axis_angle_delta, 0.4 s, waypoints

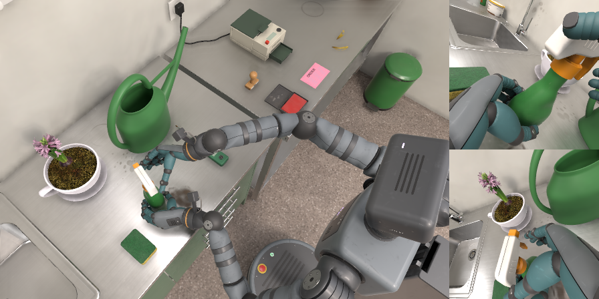R 590 212 194, 1 85 -53, 93 -20 -31, 96, tips 15 -12 123, 21 106 124, 4 106 125, -13 107 122, -28 104 102. L 585 236 64, 84 -27 -47, -31 -95 0, 46, tips 16 -15 124, 21 -76 125, 4 -76 125, -13 -75 121, -28 -73 109. Camera 239 379 1037, 26 -39 -89, -78 -62 4

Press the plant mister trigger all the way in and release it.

right position: 0.0 1.8 -1.1; rotation: -0.27 -0.10 0.96 0.3
left position: 0.0 0.1 0.1; rotation: -0.30 -0.56 0.77 0.2; gripper: 3.1; thumb: 0.1 -1.8 -0.3; index: 0.0 0.9 -0.1; middle: 0.0 0.6 -0.1; ring: 0.0 0.2 0.0; little: 0.0 0.0 0.0
